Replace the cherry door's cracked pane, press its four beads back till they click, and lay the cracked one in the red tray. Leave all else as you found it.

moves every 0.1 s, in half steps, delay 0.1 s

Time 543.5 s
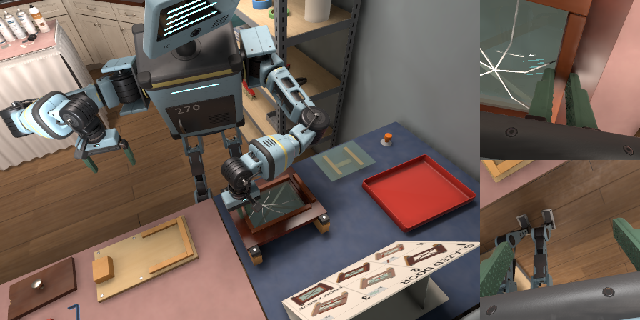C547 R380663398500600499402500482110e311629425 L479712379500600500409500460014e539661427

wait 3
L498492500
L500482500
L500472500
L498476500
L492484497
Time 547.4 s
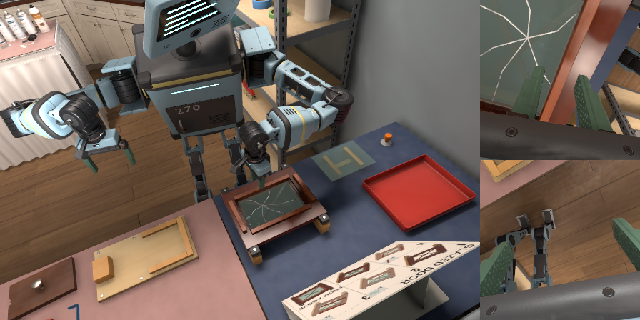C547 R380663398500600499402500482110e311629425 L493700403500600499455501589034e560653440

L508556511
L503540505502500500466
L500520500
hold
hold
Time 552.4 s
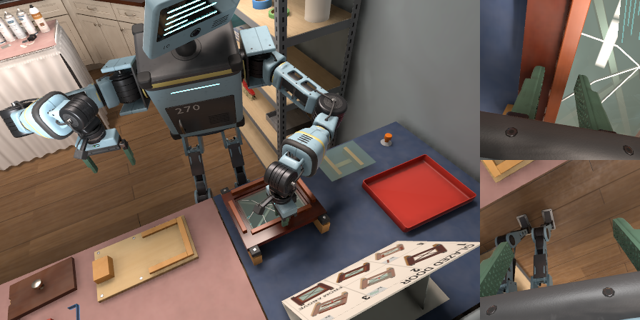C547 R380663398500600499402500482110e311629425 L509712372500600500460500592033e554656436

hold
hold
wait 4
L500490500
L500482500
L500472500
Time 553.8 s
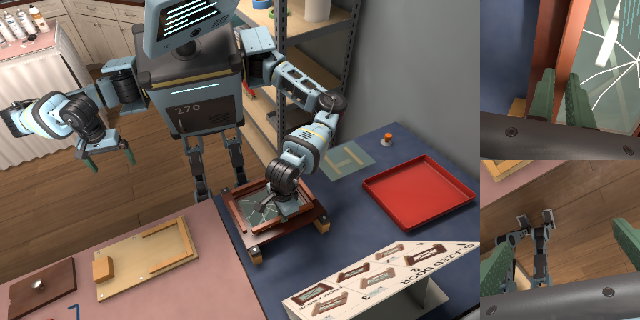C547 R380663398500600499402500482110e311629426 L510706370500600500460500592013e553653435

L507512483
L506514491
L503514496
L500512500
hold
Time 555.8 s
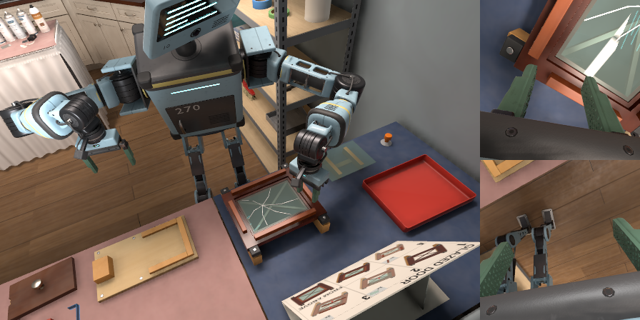C547 R380663398500600499402500482110e311629426 L533699387501600492429507570050e571650455

L577510573492454501500
L577508573492454501500
L577508573492454501500
L577510573492456501500
L577510573492456501500
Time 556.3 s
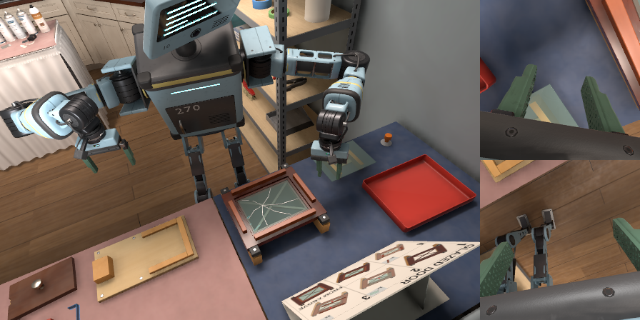C547 R380663398500600499402500482110e310629425 L555702408506599485406510531050e583646484

L577510573492454501500
L577508573492454501500
L577508575492454501500
L577510575492454501500
L577510575492456501500
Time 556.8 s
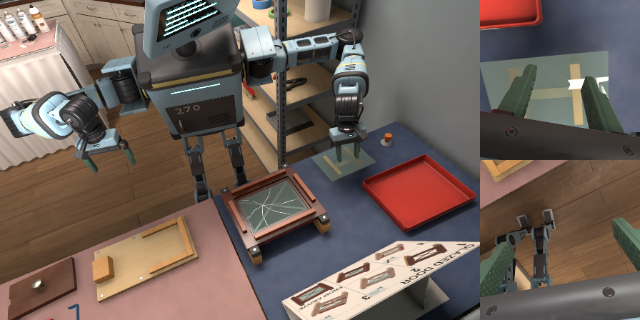C547 R380663398500600499402500482110e311629425 L576704428513597480401510487050e584638511

L577508573492456501500e478472571
L579508574492454499500e476478569
L579510576492454499500
L578510578492454501500
L577510575492454501500
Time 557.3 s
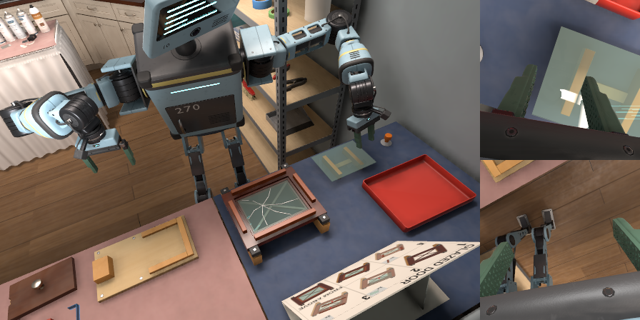C547 R380663398500600499402500482110e310629426 L598707449521596480416507446050e577630531

L577508575490454498500
L577508575492456499500e480494533
L572508571492460501500e483500528
L561506559492464501500e486500522
L535504534496478499500
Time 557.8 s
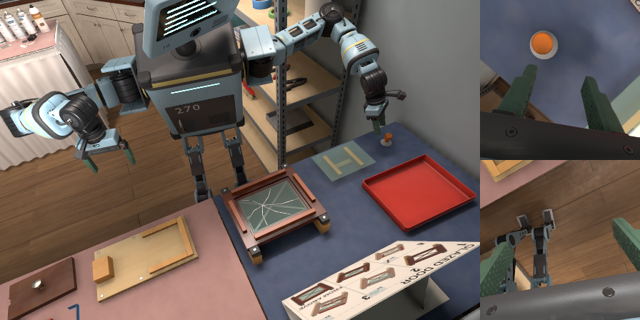C547 R380663398500600499402500482110e310629426 L619709469529594482446501416050e572626541

L510500512
hold
hold
L511524492
L525548486
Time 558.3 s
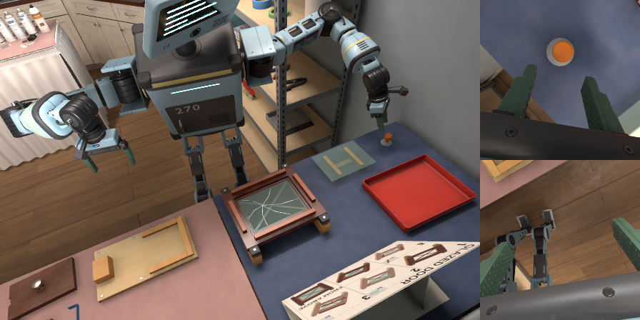C547 R380663398500600499402500482110e311629426 L622710472530594483451500413050e571626543

L529558484
L529556486
L522544489
L513528494
L507514497
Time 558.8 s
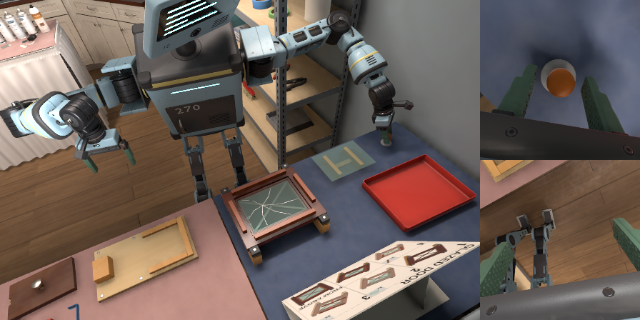C547 R380663398500600499402500482110e311629426 L629724468530594483451500413050e577631533

hold
hold
L500500500500500500460
L500500500500500500460
L500500500500500500460
L500500500500500500465
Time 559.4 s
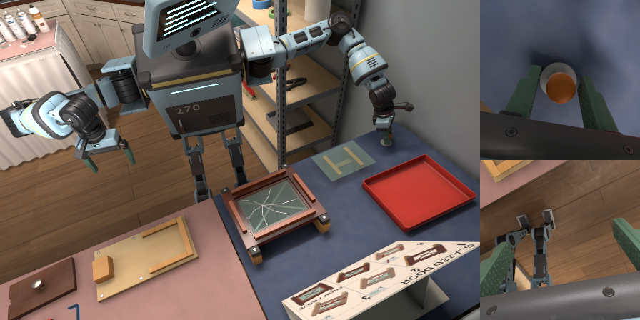C547 R380663398500600499402500482110e311629426 L629725468530594483451500413042e577632531

hold
hold
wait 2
L500460500
L496420497e482486534
L481406491e480486537
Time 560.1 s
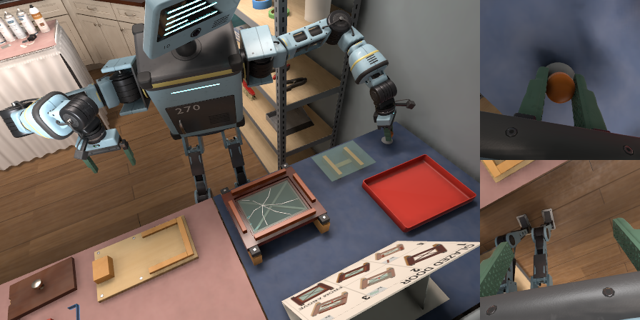C547 R380663398500600499402500482110e311629426 L629719468530594483451500413026e577631533

L463414478
L440442460500506500500
L418474446500512500500
L408490440500514500500
L407494438500514500500e511510482
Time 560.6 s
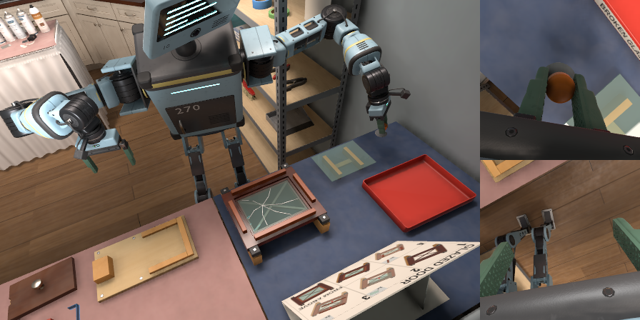C547 R380663398500600499402500482110e311629425 L614703458529594482446500416026e574627538

L406496440500514502500e515516472
L406496440500514502500e518516462
L408496440500514500500e521518457
L409496438500514500500
L406496440500514500500
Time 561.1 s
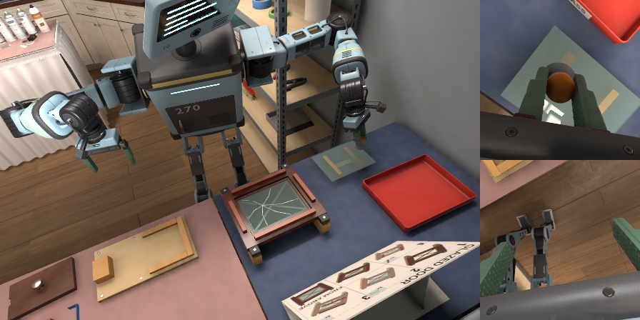C547 R380663398500600499402500482110e311629425 L588701442527594478435501424026e578631530

L406496440500514500500
L406496440500516502500
L406496440500516502500
L406496440500514500500
L408496440500514500500
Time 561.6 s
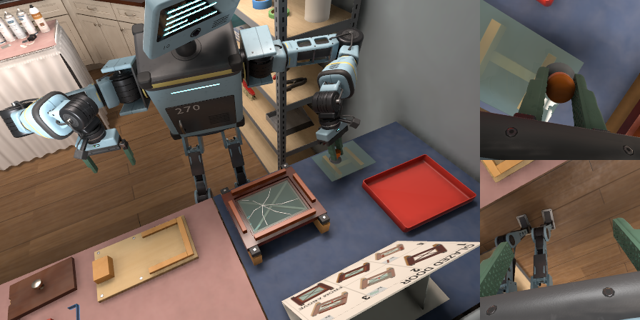C547 R380663398500600499402500482110e311629425 L562700425523594474425500434026e584638510

L406494440500514500500e497532392
L406494440500514500500e490528389
L406496440500514500500e482528390
L406496440500514502500e471526390
L408494440500516500500e463522393
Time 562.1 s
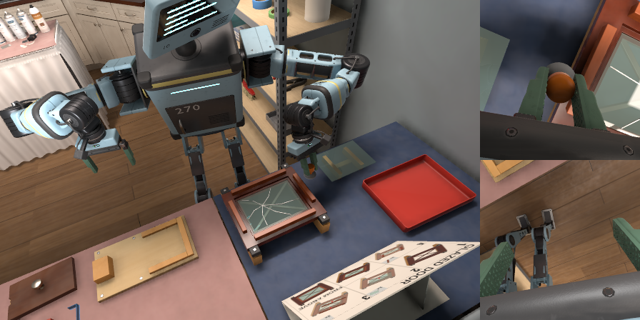C547 R380663398500600499402500482110e311629425 L536699408519594472417500444026e582647480

L408496442500516500500e454518395
L406496440500514500500e447516400
L408496440500514500500e443512405
L414494445498514502500
L426496455498512502500
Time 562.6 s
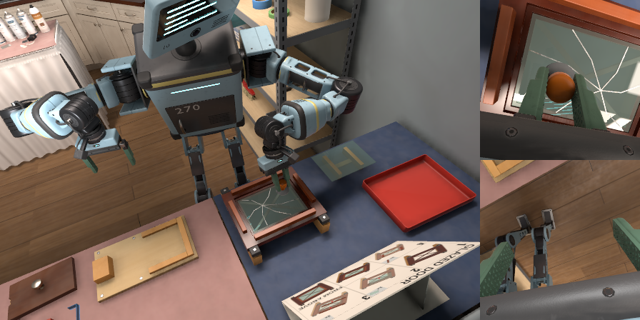C547 R380663398500600499402500482110e311629425 L511698392515594470410501456026e569652452

L456496472
L485500491500502500500
L500500500
hold
hold
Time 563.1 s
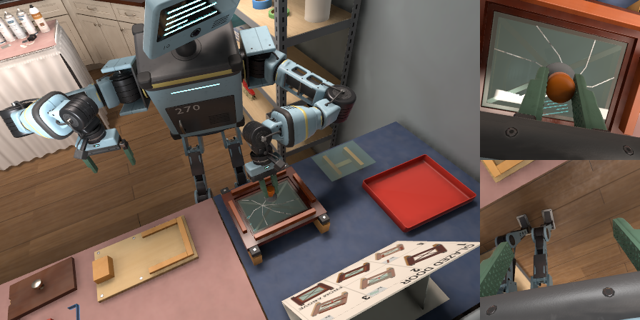C547 R380663398500600499402500482110e311629425 L503697387514594469408500460026e562653443

hold
L502524500
L502548500
L502554502
L500544500
L500534500
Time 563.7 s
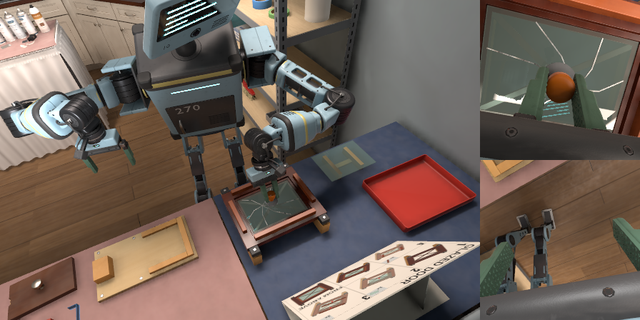C547 R380663398500600499402500482110e311629425 L503705387514594469408500460026e562657444

L500522500e500504502
L500512500
L500506500
hold
hold
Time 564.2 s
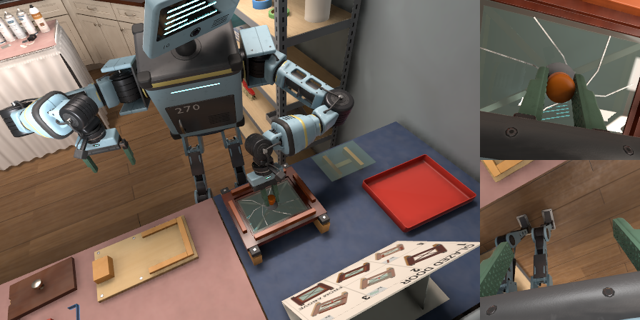C547 R380663398500600499402500482110e311629426 L503710387514594468408500460026e561659444

L500496500
L500482500
L500460500
L504446501
L530442503
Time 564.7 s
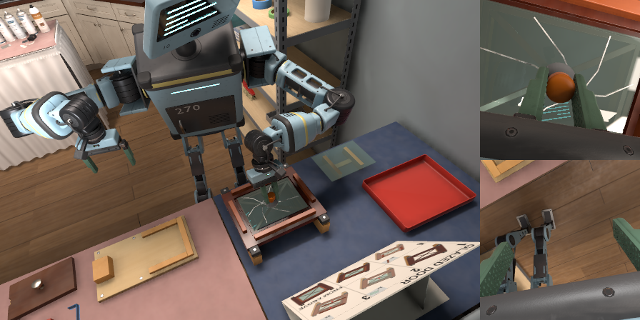C547 R380663398500600499402500482110e311629425 L503706387514594469408500460026e562657444

L558448507
L583470512e549472559
L597492514e553478572
L603500515e550484579
L601502515
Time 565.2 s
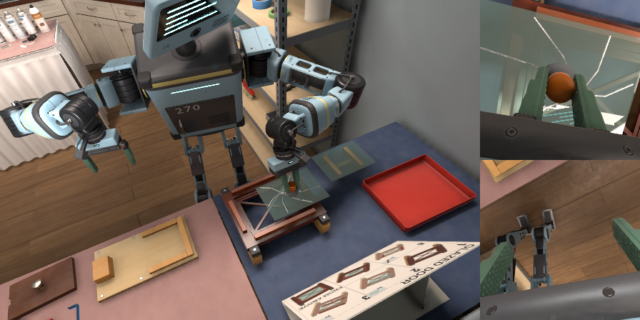C547 R380663398500600499402500482110e310629426 L520696390514594469408500460026e572650456

L601500513
L601504515
L601500515
L601500515500502498500
L601500515
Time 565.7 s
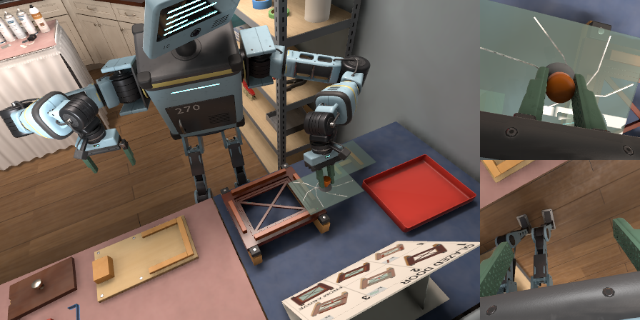C547 R380663398500600499402500482110e310629426 L551697394514594469408500461026e581647477

L603500513
L603502515
L601502515
L601500515
L601500515
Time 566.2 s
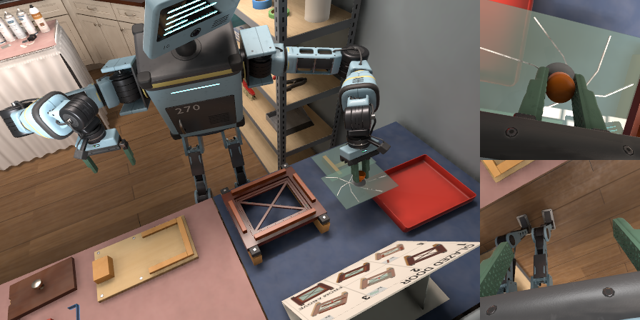C547 R380663398500600499402500482110e310629426 L579697398514594469408500461026e584645490

L601502515
L601500515
L601500515e501492504
L601504515
L599510514498502498500
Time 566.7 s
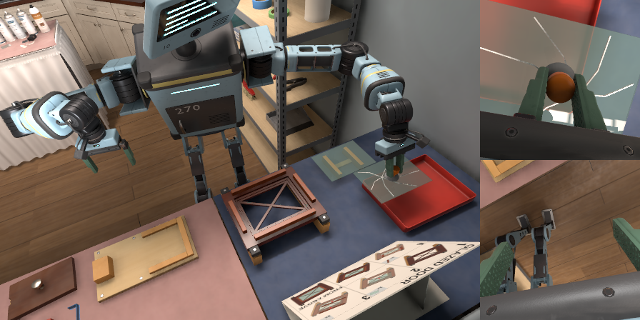C547 R380663398500600499402500482110e311629426 L605698401514594469408500461026e584643495

L591524513
L567544509500500500500
L539558506
L516540503
hold
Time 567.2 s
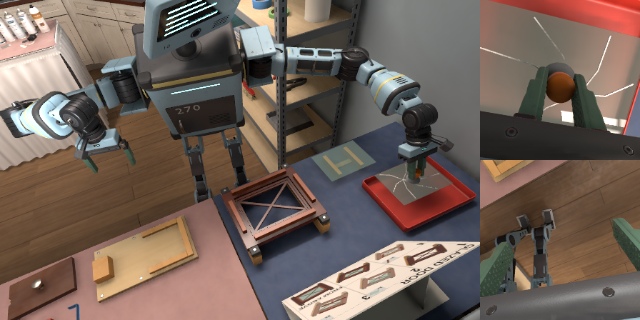C547 R380663398500600499402500482110e311629425 L626709404513594468407500462026e584646490

L498498500
hold
hold
L500526498
L502550498500502500500
L504556499
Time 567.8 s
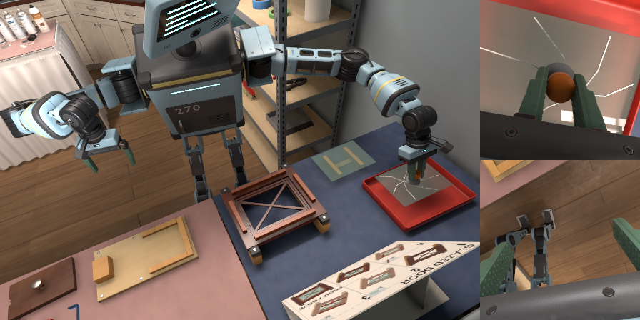C547 R380663398500600499402500482110e311629425 L627709404514594468408500462026e584647489

L504546501
L502534500
L502522500
L500512500
hold
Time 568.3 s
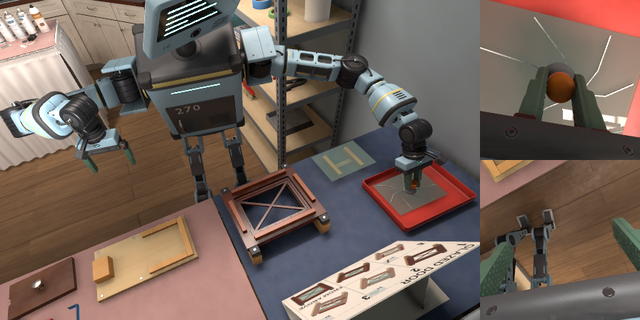C547 R380663398500600499402500482110e311629425 L628723404513594468407501463026e583651486

hold
hold
hold
L502500502496500513500
L504498503489500529500
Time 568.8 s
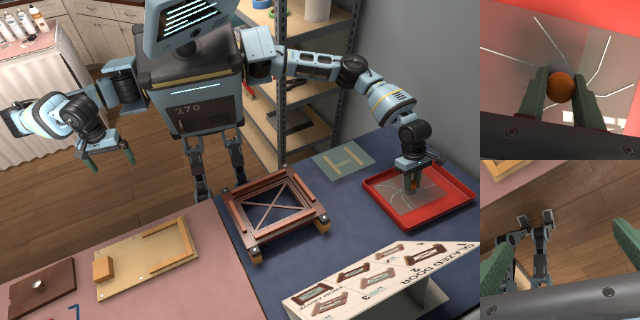C547 R380663398500600499402500482110e311629425 L628723404514594468407501463026e583652486

L506498503486500534500
L506496503486500534500
L504492501490500525500
L502480500
L500450500500500498500e510472514
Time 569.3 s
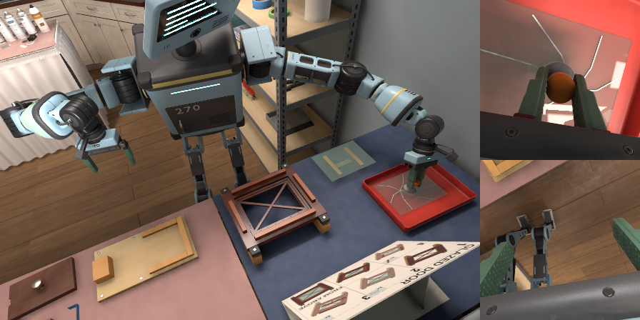C547 R380663398500600499402500482110e311629425 L629722404489590458411472464026e581655480

L497426504503498494500e514458529
L481430515505498493500
L461448528506500491500
L447466538504500490500
L432484546503500492500
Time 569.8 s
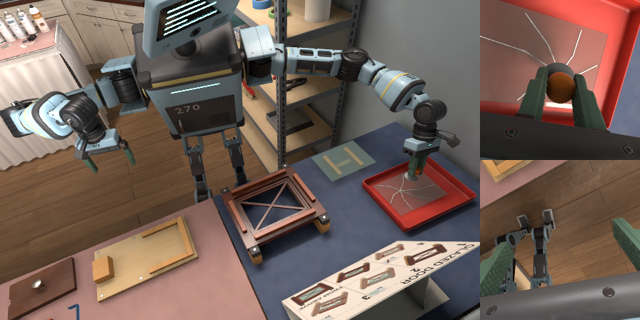C547 R380663398500600499402500482110e310629426 L625706408494592461410479463026e584646492

L421498552503500492500
L414502557503498492500
L411502560506498491500
L411502560506500491500
L411502558506500491500e484476560
